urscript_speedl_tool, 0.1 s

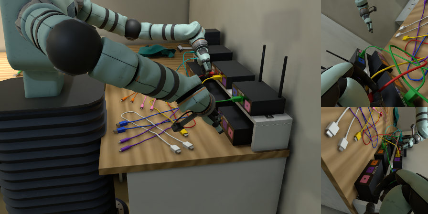R 161 412 726, 62 79 -1, 2 0 100, 8, tips 15 24 90, 15 54 91, 5 36 62. L 180 409 1155, 20 97 -17, -19 20 96, 0, tips 16 -30 90, 16 -43 92, 6 -38 52. Base. Camera 531, -1 43 90, 100 2 0

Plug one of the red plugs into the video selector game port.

speedl(in_tool([0.000, 0.000, 0.000, 0.00, 0.00, 0.00]), a=5) # right
rq_move(230) # right
set_thumb([0.000, 0.000, 0.000]) # right
set_index([0.000, 0.000, 0.000]) # right
set_middle([0.000, 0.000, 0.000]) # right
speedl(in_tool([-0.014, -0.004, 0.004, 0.00, 0.00, 0.00]), a=5) # left
rq_move(255) # left
set_thumb([0.000, 0.000, 0.000]) # left
set_index([0.000, 0.000, 0.000]) # left
set_middle([0.000, 0.000, 0.000]) # left
set_base([0.000, 0.000, 0.00])
